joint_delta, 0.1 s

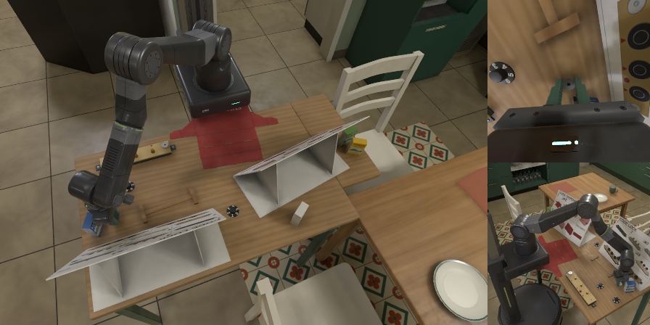R joints 44 70 59 0 51 -119, 476 -486 816, 0 0 -100, 97 -25 0, 23. Torso joints 528. Base. Camera 967 -253 1770, -49 23 -84, 36 93 4

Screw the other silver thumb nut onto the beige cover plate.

R500500500500501500477
